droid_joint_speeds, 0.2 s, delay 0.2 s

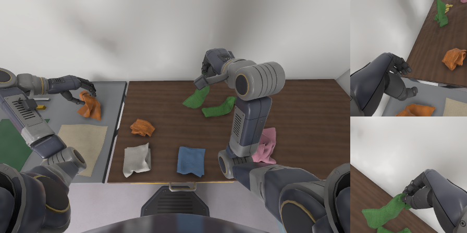R joints -4 34 -8 126 3 -96 4, 499 -108 1132, 43 9 -90, 88 18 43, 0, tips 16 39 125, 22 52 126, 5 50 127, -13 47 121, -27 49 109. L joints 45 43 -5 77 59 -109 -67, 495 372 1002, 15 -19 -97, -61 75 -25, 40, tips 15 -19 125, 21 -74 126, 4 -75 125, -12 -75 122, -28 -77 109. Torso joints 623. Base. Head 0 57. Camera 103 1 1471, 54 0 -84, 0 -100 0

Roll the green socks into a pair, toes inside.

[0.00, 0.00, 0.00, 0.00, 0.00, 0.00, 0.00, 1.00, 0.000, 0.000, 0.000, 0.000, 0.000, 0.000, 0.000, 0.000, 0.000, 0.000, 0.000, 0.000, 0.000, 0.000, 0.000, 0.00, 0.00, 0.00, 0.00, 0.00, 0.00, 0.00, 0.59, 0.000, 0.000, 0.000, 0.000, 0.000, 0.000, 0.000, 0.000, 0.000, 0.000, 0.000, 0.000, 0.000, 0.000, 0.000, 0.000, 0.000, 0.000, 0.00, 0.00, 0.00]
